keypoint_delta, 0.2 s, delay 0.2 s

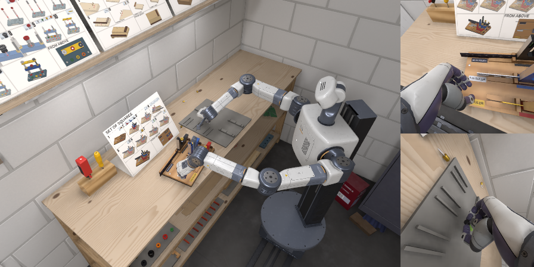R 33 1223 1375, 35 87 36, -71 0 70, 2, tips 17 34 106, 18 58 108, 7 44 67, -10 41 60, -22 40 54. L -71 1164 925, 21 91 37, 97 -24 6, 18, tips 15 -31 124, 21 -64 125, 4 -63 125, -12 -64 122, -27 -66 110. Base. Camera 1253, 0 70 72, 100 1 0

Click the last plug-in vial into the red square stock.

R511464476471517481477517474t501504498i501496498m500500499r500501499l501500499 L500500500505499500496501499t500500500i500499500l500500500 B500500500
